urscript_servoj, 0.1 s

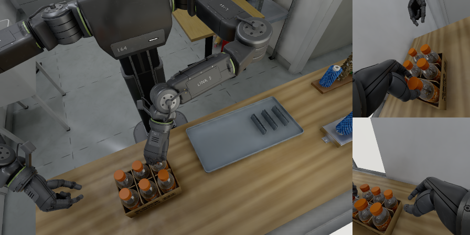R joints 96 77 -111 98 125 -30 8, 534 -303 1078, -3 64 -77, 100 5 0, 6, tips 13 26 104, 13 52 105, 5 37 62, -8 34 56, -18 33 50. L joints 84 19 -96 102 53 -57 54, 499 -79 1036, 1 -2 -100, -76 65 -2, 16, tips 13 -20 104, 13 -59 105, 6 -37 55, -9 -35 48, -18 -34 44. Torso joints 820. Base. Camera 766 -58 1610, -55 13 -83, 35 93 -9
servoj([1.6812, 1.3429, -1.9296, 1.7149, 2.1900, -0.5271, 0.1378]) # right
rq_move(237) # right
set_thumb([0.013, 0.026, 0.104]) # right
set_index([0.013, 0.052, 0.105]) # right
set_middle([0.005, 0.037, 0.062]) # right
set_ring([-0.008, 0.034, 0.056]) # right
set_little([-0.018, 0.033, 0.050]) # right
servoj([1.4686, 0.3311, -1.6693, 1.7765, 0.9328, -0.9981, 0.9347]) # left
rq_move(205) # left
set_thumb([0.013, -0.020, 0.104]) # left
set_index([0.013, -0.059, 0.105]) # left
set_middle([0.006, -0.037, 0.055]) # left
set_ring([-0.009, -0.035, 0.048]) # left
set_little([-0.018, -0.034, 0.044]) # left
set_torso([0.820])
set_base([0.000, 0.000, 0.0000])

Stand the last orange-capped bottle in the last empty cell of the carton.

rq_move(235) # right
set_thumb([0.013, 0.026, 0.105]) # right
set_ring([-0.008, 0.034, 0.055]) # right
set_little([-0.017, 0.033, 0.050]) # right
servoj([1.4514, 0.3291, -1.6774, 1.7693, 0.9102, -0.9878, 0.9398]) # left
rq_move(252) # left
set_thumb([0.013, -0.026, 0.103]) # left
set_index([0.013, -0.052, 0.104]) # left
set_ring([-0.008, -0.035, 0.049]) # left
set_base([0.000, 0.000, 0.0002])
